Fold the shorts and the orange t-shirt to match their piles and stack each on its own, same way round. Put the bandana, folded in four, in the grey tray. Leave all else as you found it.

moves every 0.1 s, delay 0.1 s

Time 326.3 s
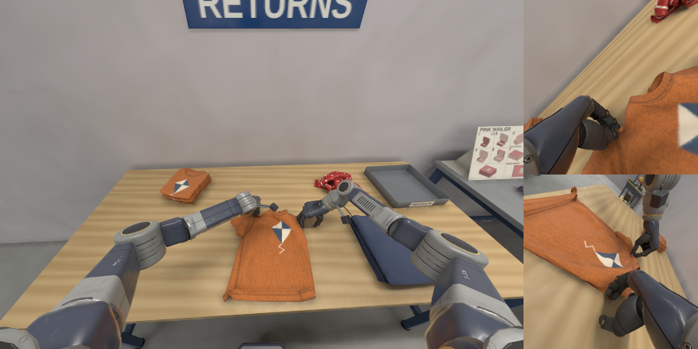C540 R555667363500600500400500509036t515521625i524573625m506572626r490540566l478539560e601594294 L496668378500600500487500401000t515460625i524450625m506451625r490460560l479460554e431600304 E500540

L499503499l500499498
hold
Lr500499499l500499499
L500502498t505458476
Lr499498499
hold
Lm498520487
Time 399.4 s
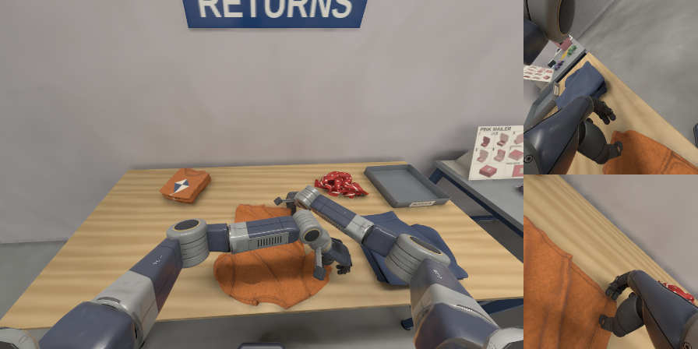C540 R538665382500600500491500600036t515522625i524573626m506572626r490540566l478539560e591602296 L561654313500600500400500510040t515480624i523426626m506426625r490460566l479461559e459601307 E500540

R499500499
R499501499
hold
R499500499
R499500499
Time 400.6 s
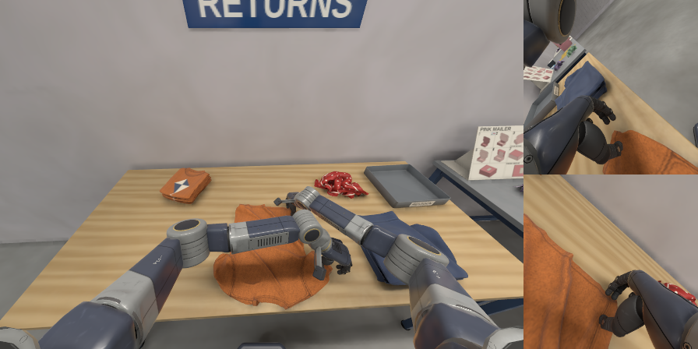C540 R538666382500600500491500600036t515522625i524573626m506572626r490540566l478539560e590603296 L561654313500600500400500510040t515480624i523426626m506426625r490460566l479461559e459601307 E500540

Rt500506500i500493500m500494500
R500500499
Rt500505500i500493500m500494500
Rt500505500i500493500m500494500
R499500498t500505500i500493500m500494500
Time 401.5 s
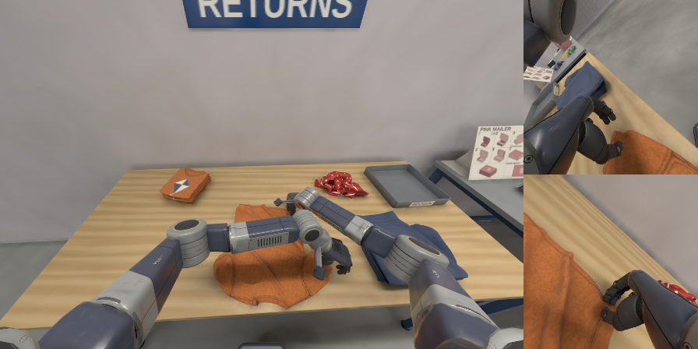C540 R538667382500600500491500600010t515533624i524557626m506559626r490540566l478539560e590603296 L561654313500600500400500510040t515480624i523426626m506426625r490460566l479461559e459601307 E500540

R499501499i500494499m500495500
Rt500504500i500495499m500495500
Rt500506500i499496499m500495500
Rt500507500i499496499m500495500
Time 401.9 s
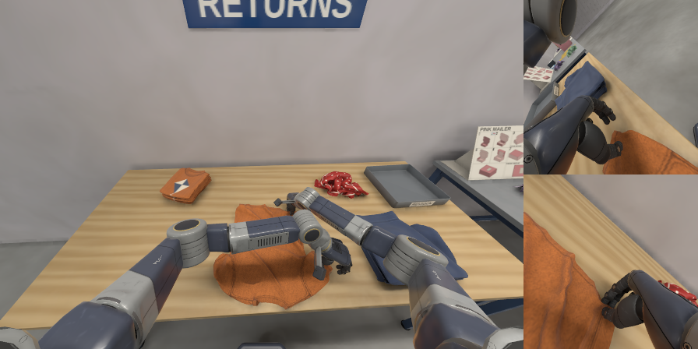C540 R538667382500600500491500600001t515536625i525550625m506553626r490540566l478539560e590603296 L561654313500600500400500510040t515480624i523426626m506426625r490460566l479461559e459601307 E500540

Rt500505499i499498499m500497499
Rt502520493i497491497m499491495r500500498l501500499
Rt504534484i494484493m498483490r500500497l501500497
R499501499t506544475i492478489m497478486r500500497
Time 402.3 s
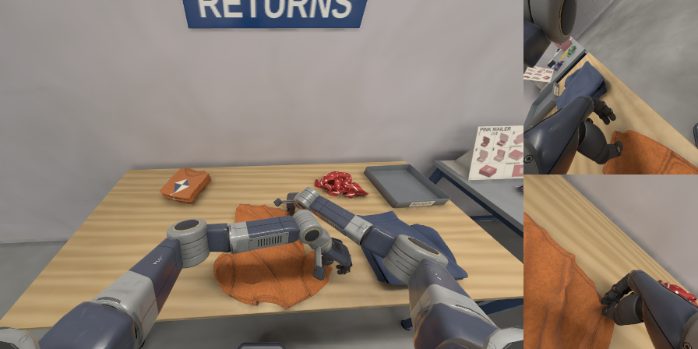C540 R538667382500600500491500600000t515537625i525550626m506550626r490540566l479539559e590603296 L561654313500600500400500510040t515480624i523426626m506426625r490460566l479461559e459601307 E500540

Rr500500497l501500497
Rr500500497
R500501498i492479489r500500497l500500498
Rr500500497l500500498
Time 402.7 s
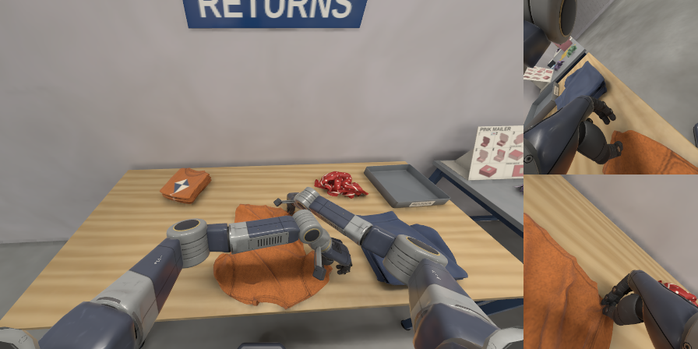C540 R538667383500600500491500600000t515538625i524548625m506549626r490540562l479539556e590603296 L561654313500600500400500510040t515480624i523426626m506426625r490460566l479461559e459601307 E500540

Rl500500498
Rt506544475r500501497l500501498
Rl500501498
Rm497479486
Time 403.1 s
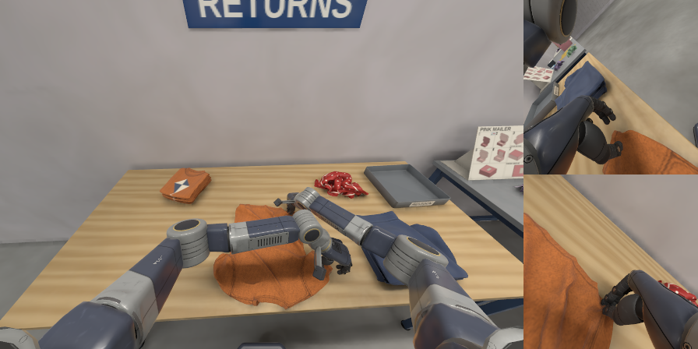C540 R538667382500600500491500600000t515539625i524548625m506549626r490540559l479540553e590603296 L561654313500600500400500510040t515480624i523426626m506426625r490460566l479461559e459601307 E500540

Rr499501499l500501499
R500502499l500501499
Rr500501499
Rr500501499
R500501499
Rr500501499
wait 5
R500496499
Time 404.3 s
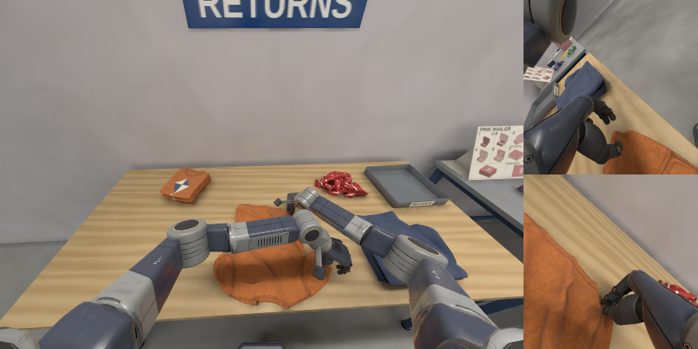C540 R538667383500600500491500600000t515539625i524548625m506549626r490543556l478542551e590603296 L561654313500600500400500510040t515480624i523426626m506426625r490460566l479461559e459601307 E500540

R500491499
R501485499
R502480499
R503482499
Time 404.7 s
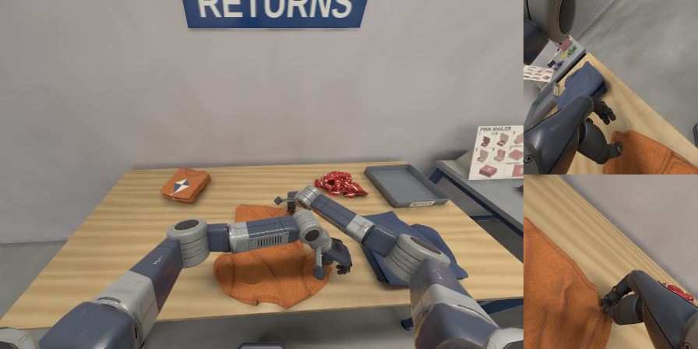C540 R538664382500600500491500600000t515539625i524548625m506549626r490543556l478542551e591602296 L561654313500600500400500510040t515480624i523426626m506426625r490460566l479461559e459601306 E500540

R504488500
R506493500
R508497500500500499500
R511500500
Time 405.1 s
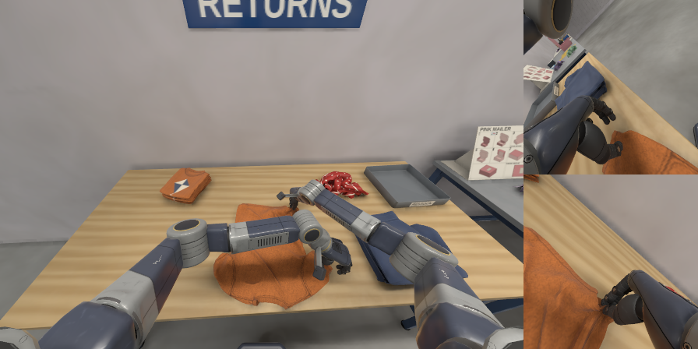C540 R540658383500600500491500600000t515539625i524548625m506549626r490543556l478542551e593600296 L561653313500600500400500510040t515480624i523426626m506426625r490460566l479461559e459601307 E500540

R513501500e506497497
R516502500e507497496
R518503500e507499495
R516504500
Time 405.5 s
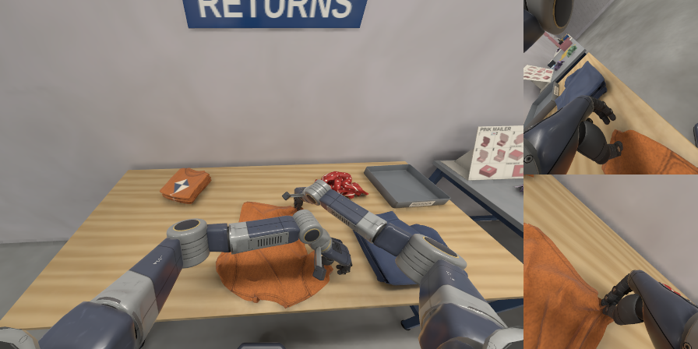C540 R546659383501600500491500600000t515539625i524548625m506549626r490543556l478542551e596600294 L561654313500600500400500510040t515480624i523426626m506426625r490460566l479461559e459601307 E500540

R511504500
R505502499
hold
hold
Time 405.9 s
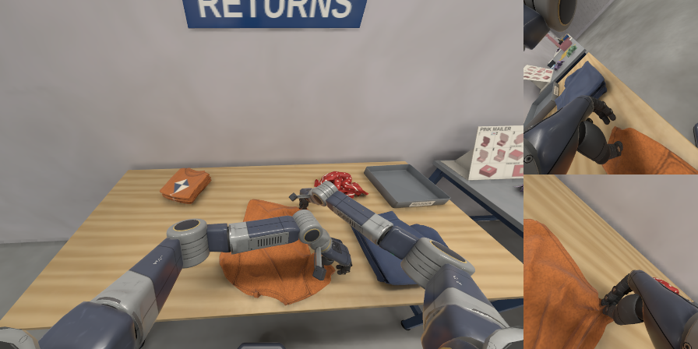C540 R552661383501600500492500600000t515539625i524548625m506549626r490543556l478542551e598600292 L561654313500600500400500510040t515480624i523426626m506426625r490460566l479461559e459601307 E500540

hold
hold
hold
R499498499
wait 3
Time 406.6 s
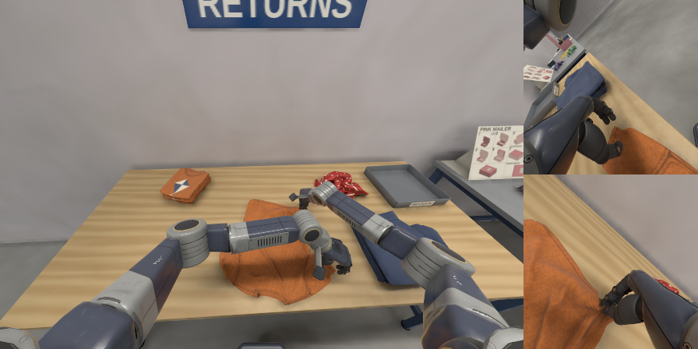C540 R552661383501600500491500600000t515539625i524548625m506549626r490543556l478542551e598600292 L561654313500600500400500510040t515480624i523426626m506426625r490460566l479461559e459601307 E500540

L499503498
L499507497500501500500
L499513496500503500500
L499516496499504500500
L500517497e503505496
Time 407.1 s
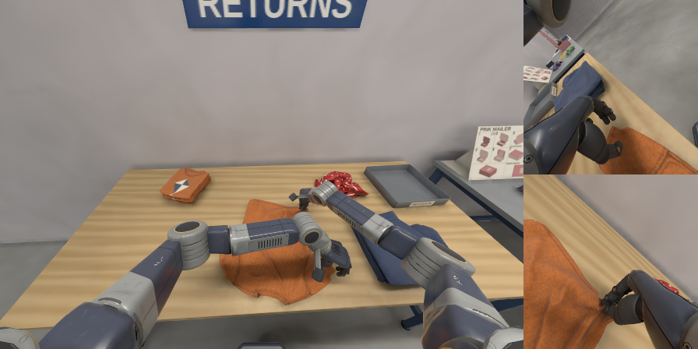C540 R552661383501600500491500600000t515539625i524548625m506549626r490543556l478542551e598600292 L561657312500600500401500512040t515480624i523426626m506426625r490460566l479461559e459602306 E500540

L500517499e502504497
L499514499
L498509499
L499504499501500499500
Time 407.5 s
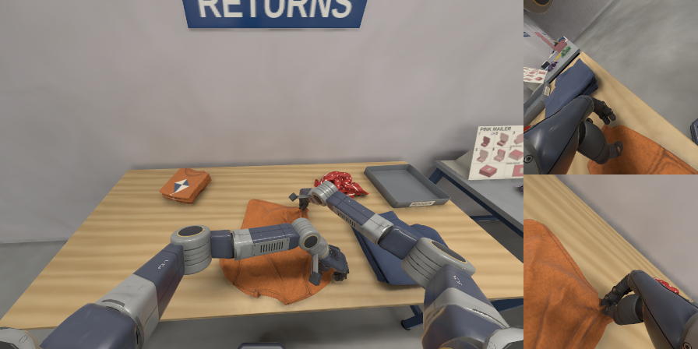C540 R552661383501600500491500600000t515539625i524548625m506549626r490543556l478542551e598600292 L561664311500600499401500514040t515480624i523426626m506426625r490460566l479461559e460604304 E500540

L499501499
hold
hold
hold
hold
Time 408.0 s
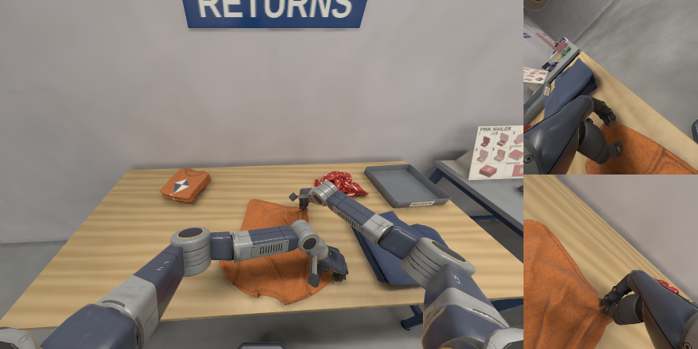C540 R552660383501600500491500600000t515539625i524548625m506549626r490543556l478542551e598600292 L561665312500600500401500514040t515480624i523426626m506426625r490460566l479461559e460605304 E500540

hold
L498499499
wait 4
L499501499
L499502499
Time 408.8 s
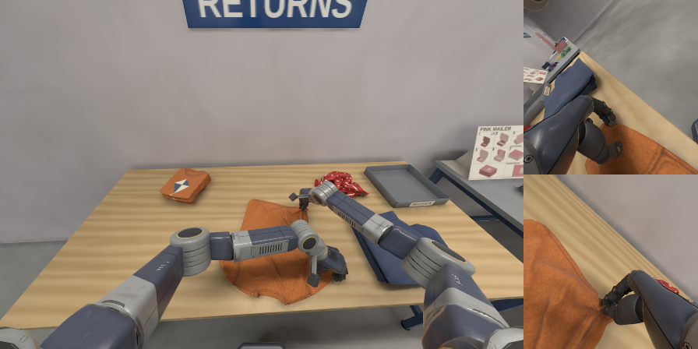C540 R552660383501600500491500600000t515539625i524548625m506549626r490543556l478542551e598600292 L561665312500600500401500514040t515480624i523426626m506426625r490460566l479461559e460605304 E500540

L499502499
L499502499
L500502498
L500501498
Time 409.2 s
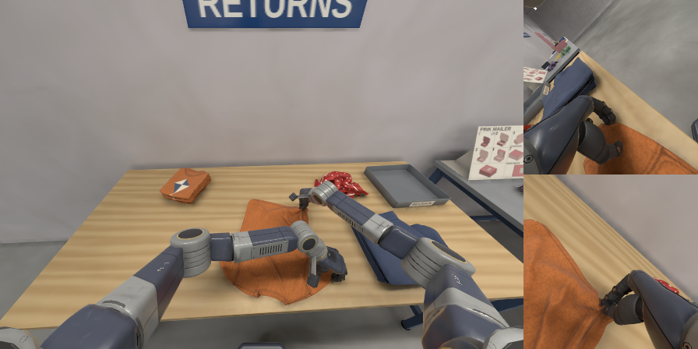C540 R552660383501600500491500600000t515539625i524548625m506549626r490543556l478542551e598600292 L561667312500600500401500514040t515480624i523426626m506426625r490460566l479461559e460606303 E500540

L499500499
hold
L499501499
L499501499
hold
